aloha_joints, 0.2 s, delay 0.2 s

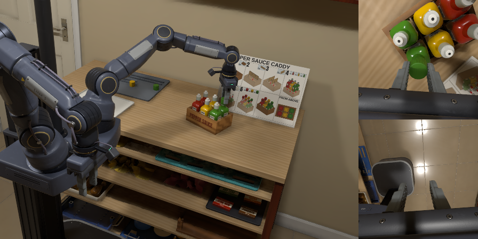R joints -49 2 -61 111 -20 65 -4, 350 -330 242, 0 0 -100, 0 -100 0, 40. L joints 57 49 47 55 -53 82 -165, 493 573 143, -1 0 -100, -55 84 1, 29. Torso joints 585. Base. Camera 857 -1023 962, -30 81 -50, 92 38 7
[0.988, 0.849, 0.825, 0.958, -0.921, 1.427, -2.876, 0.27, -0.848, 0.029, -1.063, 1.938, -0.349, 1.138, -0.073, 0.36, 0.585, 0.000, 0.000, 0.000]

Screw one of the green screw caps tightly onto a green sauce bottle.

[0.990, 0.847, 0.825, 0.963, -0.922, 1.422, -2.874, 0.36, -0.848, 0.029, -1.063, 1.938, -0.349, 1.138, -0.073, 0.36, 0.585, 0.000, 0.000, 0.000]
